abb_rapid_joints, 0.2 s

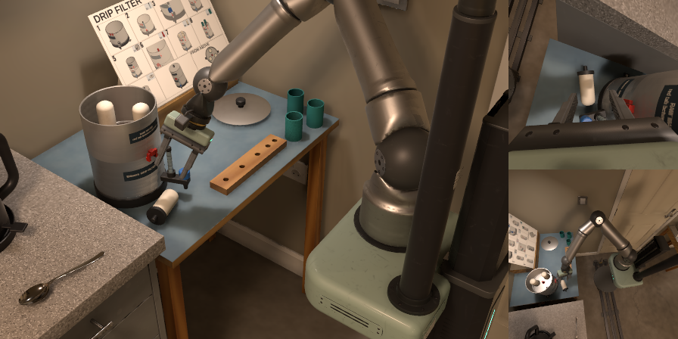R joints 40 51 49 111 -26 20 -95, 572 80 915, 23 44 -87, 89 28 37, 56. Torso joints 575. Base. Camera -284 891 1809, 48 -63 -61, -80 -60 -1
MoveAbsJ [39.8,51.1,49.4,111.0,-25.7,20.3,-95.1], vmax, fine, tool0;
g_MoveTo 55.9;
Set_torso [574.9];
Set_base [0.0,0.0,0.0];

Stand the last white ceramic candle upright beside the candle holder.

MoveAbsJ [36.9,54.8,45.0,110.4,-28.0,16.1,-94.8], vmax, fine, tool0;
Set_base [0.0,0.2,0.0];
